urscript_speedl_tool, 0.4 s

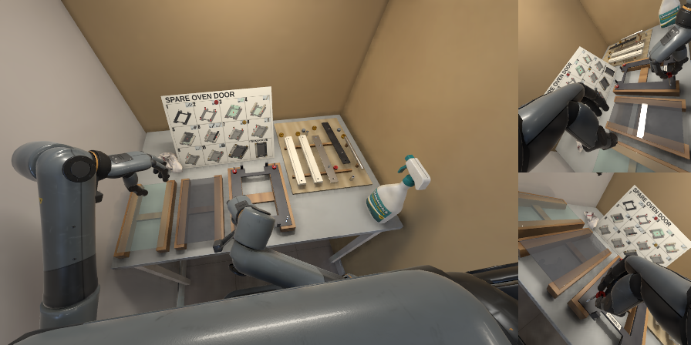R -64 601 235, 0 100 0, -39 0 92, 9, tips 17 32 124, 25 59 125, 6 57 125, -13 41 59. L -295 468 289, 0 100 0, -60 1 -80, 45, tips 17 -16 124, 26 -78 124, 6 -78 124, -15 -78 121. Base. Camera 675, 0 82 57, 100 0 0

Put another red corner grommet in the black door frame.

speedl(in_tool([0.007, 0.002, 0.018, 0.00, 0.00, 0.00]), a=5) # right
rq_move(255) # right
set_thumb([0.000, 0.000, 0.000]) # right
set_index([0.000, -0.003, -0.001]) # right
set_middle([0.000, 0.000, 0.000]) # right
set_ring([0.000, 0.002, 0.000]) # right
speedl(in_tool([0.000, 0.000, 0.000, 0.00, 0.00, 0.00]), a=5) # left
rq_move(135) # left
set_thumb([0.000, 0.000, 0.000]) # left
set_index([0.000, 0.000, 0.000]) # left
set_middle([0.000, 0.000, 0.000]) # left
set_ring([0.000, 0.000, 0.000]) # left
set_base([0.000, 0.000, 0.000])
